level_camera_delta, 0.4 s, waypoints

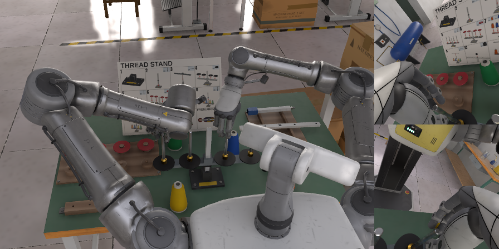R 126 805 937, -2 100 0, -44 -1 -90, 17, tips 16 34 134, 26 67 136, 7 68 135, -11 43 71. L -84 804 910, 1 100 0, 72 -1 -70, 17, tips 16 -34 135, 26 -67 136, 6 -67 135, -11 -43 71. Base. Camera 1028, -1 64 77, 100 1 0

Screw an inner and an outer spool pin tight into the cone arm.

R500500500500450498501t500500500m500499500r500500500 L500500499499451502499t500499499i500500499m500500500r500500499 B500499500
